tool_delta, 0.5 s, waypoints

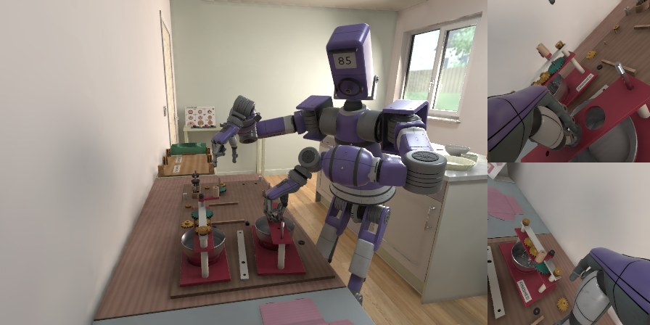R -70 268 948, 0 100 0, -77 0 -64, 49, tips 15 3 124, 14 90 125, 6 43 74, -10 40 66. L 107 415 787, 0 99 -13, 100 0 3, 0, tips 15 -43 124, 24 -53 126, 7 -53 125, -10 -40 66. Base. Camera 542, 0 28 96, 100 0 0

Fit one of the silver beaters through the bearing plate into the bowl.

R429488519500500524475t500517500i500480500m500500500r500500500 L490502457500500498500t500492497i500503499m499503499r500500495 B500500500
